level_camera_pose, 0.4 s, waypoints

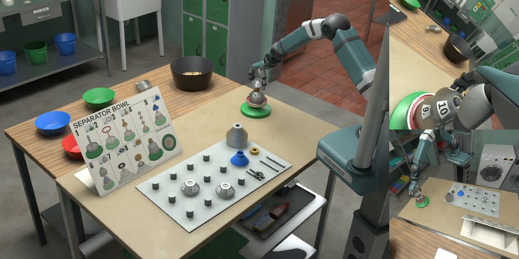R 297 1006 1907, 2 100 0, -50 0 86, 68, tips 15 4 124, 24 87 125, 6 88 125. Base. Camera 1158, 0 55 83, 100 0 0
R574751727502600500450500586068t500500500i500500500m500500500 B500500500

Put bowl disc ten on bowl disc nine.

R574761727501600501450499587054t500506500i500497500m500497500
